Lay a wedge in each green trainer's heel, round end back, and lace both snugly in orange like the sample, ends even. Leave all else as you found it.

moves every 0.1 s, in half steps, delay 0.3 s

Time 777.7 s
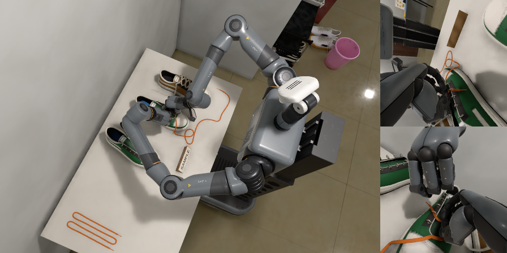C569 R510842394479597493407482531000t516541607i524550609m506545563r486543557e576746453 L501832383505582557408481535003t517468607i525439609m506456575r487460567e516783292

L499536503
L502528510
L502522510
L502516510
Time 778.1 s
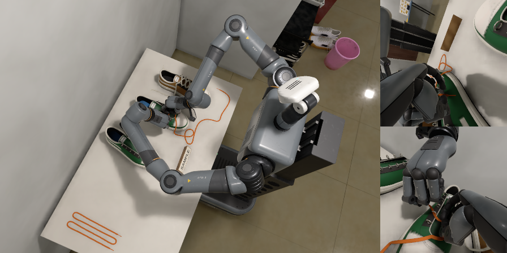C569 R510842394479597493407482531000t516541607i524550609m506545563r486543557e576746453 L500840383506586551410483540003t517468607i525439609m506456575r487460567e516785297

hold
hold
L500500500
hold
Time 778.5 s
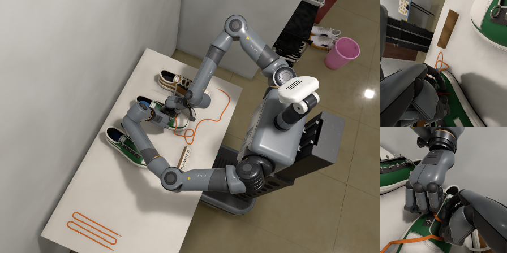C569 R510842394479597493407482531000t516541607i524550609m506545563r486543557e576746453 L500843385506586551410483539003t517468607i525439609m506456575r487460567e516786299

Lt500498500i500503500
Lt500495500i499505500
hold
Li499505500
Lt500497500i499505500
